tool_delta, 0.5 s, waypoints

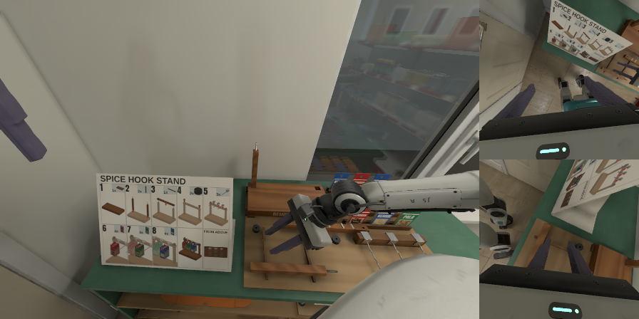R 100 507 274, -55 83 6, -17 -18 97, 44. L -303 106 135, 0 100 0, 87 0 50, 128. Base. Head -30 36. Camera 1385, 0 59 81, 100 0 0

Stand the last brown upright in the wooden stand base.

R504456498500522530500 L500500500 B500500500 E501500
